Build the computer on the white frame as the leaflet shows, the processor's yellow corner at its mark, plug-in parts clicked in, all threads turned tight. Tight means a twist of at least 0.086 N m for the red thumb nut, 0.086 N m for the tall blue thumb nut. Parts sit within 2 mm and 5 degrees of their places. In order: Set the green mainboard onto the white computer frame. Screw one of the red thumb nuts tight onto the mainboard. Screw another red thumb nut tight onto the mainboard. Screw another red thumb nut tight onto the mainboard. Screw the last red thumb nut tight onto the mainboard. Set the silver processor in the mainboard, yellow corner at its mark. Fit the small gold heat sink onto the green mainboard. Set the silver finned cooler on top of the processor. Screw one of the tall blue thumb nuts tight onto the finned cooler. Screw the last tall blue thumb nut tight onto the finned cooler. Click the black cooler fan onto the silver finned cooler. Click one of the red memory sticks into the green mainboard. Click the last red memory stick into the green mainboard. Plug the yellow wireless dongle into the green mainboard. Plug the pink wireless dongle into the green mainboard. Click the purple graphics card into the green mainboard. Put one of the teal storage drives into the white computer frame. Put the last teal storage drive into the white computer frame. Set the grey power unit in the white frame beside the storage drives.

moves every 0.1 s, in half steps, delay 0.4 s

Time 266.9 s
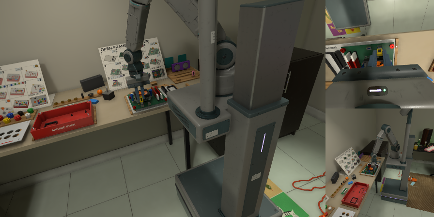C530 R456611476500600500405501469016e498475455

hold
R503504502500500500500
R503506502
R503514502
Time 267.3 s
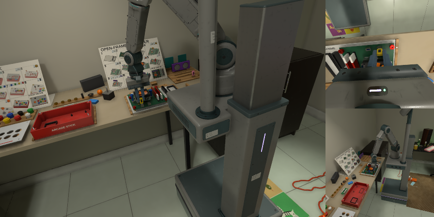C530 R456613476500600500405500469016e497475456

R503522502
R503528502
R503532502
hold
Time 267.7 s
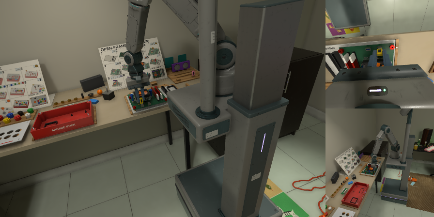C530 R456613476500600500405500469016e497476456

R503528502
hold
hold
R503516502
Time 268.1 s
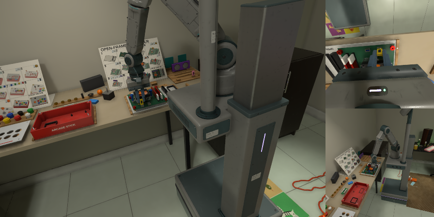C530 R456615476500600500405500469016e495477457

R503506502
R503502502
R503500502
hold
R503498502
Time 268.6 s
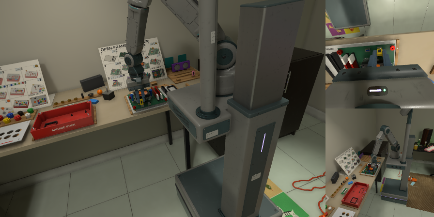C530 R456615476500600500405500469016e496477457

hold
hold
R503498502500500500510
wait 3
R503494502
R504476500
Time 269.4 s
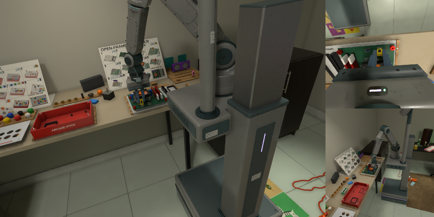C530 R456615476500600500405500469026e496477457

R505456503
R508442507
R521444522500500500506
R543458545
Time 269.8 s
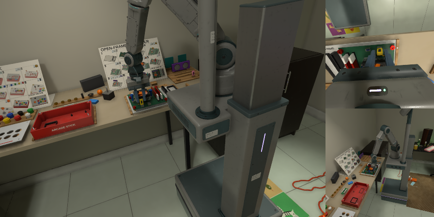C530 R456614476500600500405500469026e497476456

R560478567
R571496580
R576506583
R579508585
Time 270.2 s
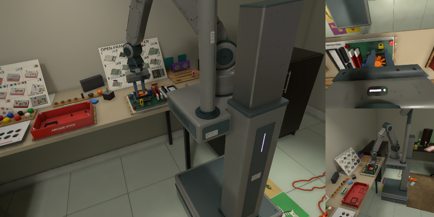C530 R458603478500600501405500469028e505470454

R579506585
R579506585
R577508584
R577508584
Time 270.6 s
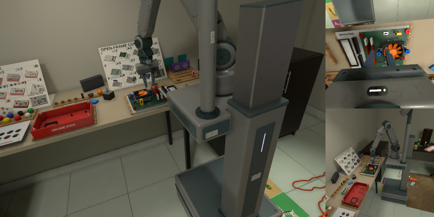C530 R471600492500600500405500469032e512467462

R576508586
R578506587e496516537
R579508585
R577508584
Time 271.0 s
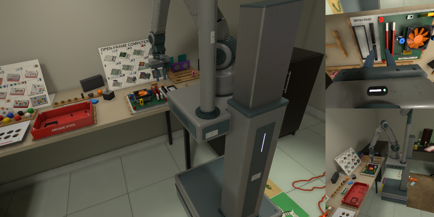C530 R487601509500600500405500469032e518467473

R577508584
R577508584
R577506584
R578506583
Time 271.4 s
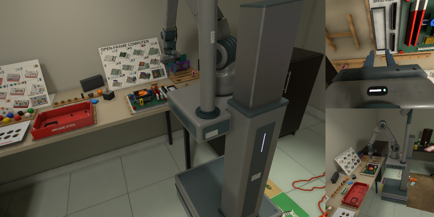C530 R503602527500600500405500469032e523469483

R577508584
R577508584
R573512580
R565518570
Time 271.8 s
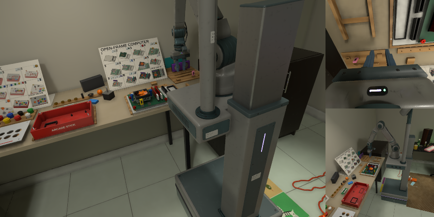C530 R518603544500600500405500469032e529473495

R547528550
R524536526
R508532510
hold
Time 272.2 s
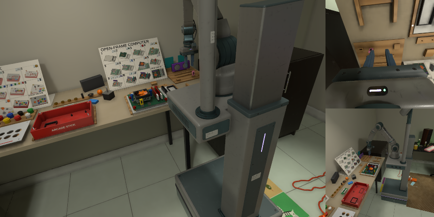C530 R534604561499600499405499469032e536478506

hold
hold
hold
hold
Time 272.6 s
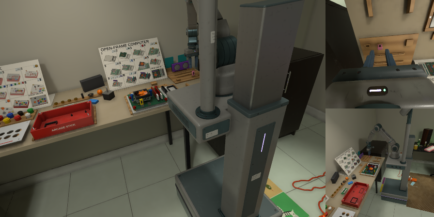C530 R540610567500600499405499469032e539484513

hold
R502504501
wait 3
R500516500498500499500
R500528500
R500536500
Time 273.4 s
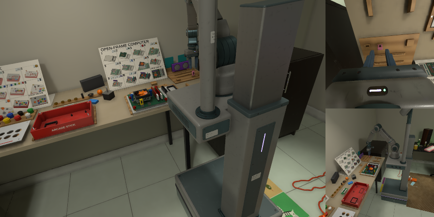C530 R540610568500600500405500469032e539484513

R502536501
R503532499
R502524501
R502514501
hold
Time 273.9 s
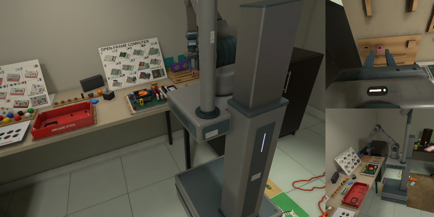C530 R539614567500600499405500469032e539487515

hold
R502502501500500500468
hold
hold
